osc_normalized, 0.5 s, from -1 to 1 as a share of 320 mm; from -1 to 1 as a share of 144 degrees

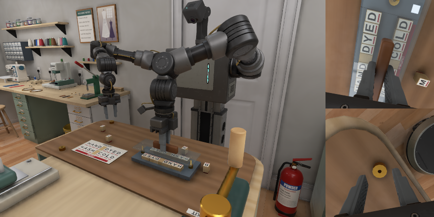R 375 -393 54, 0 0 -100, -93 37 0, 40. L 563 92 83, 0 1 -100, -100 -2 0, 15. Base. Camera 1103 445 433, -79 -53 -30, -55 84 -2

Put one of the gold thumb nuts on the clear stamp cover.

[-0.001, 0.000, -0.039, 0.000, 0.001, 0.025, 0.27, 0.001, -0.001, -0.010, 0.000, 0.000, 0.000, 0.99, 0.000, 0.000, 0.000]
